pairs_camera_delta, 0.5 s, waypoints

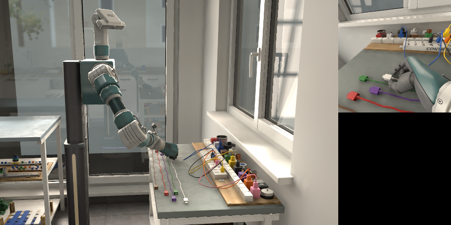R 9 237 1936, 1 59 81, 100 -4 2, 9, tips 17 31 124, 16 66 125, 6 43 74, -10 40 66, -21 39 60. Base. Camera 1434, 1 -98 -20

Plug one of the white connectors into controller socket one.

position x=-1 y=+1 z=+6 rotation rx=-0.2 ry=+0.0 rz=+0.0 grip=+1 thumb thumb_x=-3 thumb_y=+0 thumb_z=+0 index index_x=+0 index_y=-2 index_z=+0 middle middle_x=+0 middle_y=+0 middle_z=+0 ring ring_x=+0 ring_y=+0 ring_z=+0 little little_x=+0 little_y=+0 little_z=+0 | base forward=+0 left=+0 turn_left=+0.0
